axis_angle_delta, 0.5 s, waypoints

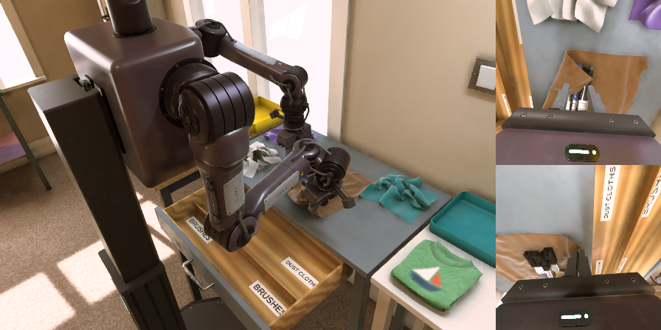R 399 -141 861, -1 33 -94, -100 0 1, 2. L 505 47 888, -1 0 -100, 100 0 -1, 34. Base. Camera -179 -685 1613, 45 67 -59, 78 -61 -10

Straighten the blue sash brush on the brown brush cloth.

right position: -0.6 0.0 0.2; rotation: 0.04 -1.00 0.03 0.3; gripper: 0.4
left position: -0.5 0.0 0.4; rotation: -0.01 -1.00 -0.04 0.4
